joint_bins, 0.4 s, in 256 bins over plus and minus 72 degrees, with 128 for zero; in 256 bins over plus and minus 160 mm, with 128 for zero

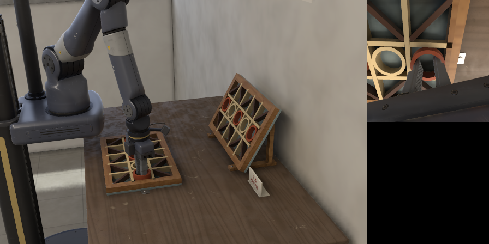R joints 54 52 109 0 19 -72, 268 -284 37, 0 0 -100, 31 -95 0, 22. Torso joints 587. Base. Camera 133 -1520 755, 20 89 -41, 97 -23 -2

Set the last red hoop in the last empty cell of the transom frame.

128 129 128 128 127 199 60 128 128 128 128
